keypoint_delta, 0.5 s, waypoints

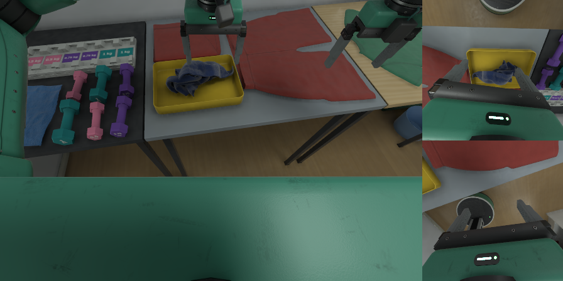R 353 293 367, 0 100 0, 100 0 0, 110. L 4 295 384, 0 100 0, -100 0 0, 110. Base. Head 0 63. Camera 1318, 0 89 45, 100 0 0

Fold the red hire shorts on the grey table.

R500500501500501500500501500 L500500501 B575359532
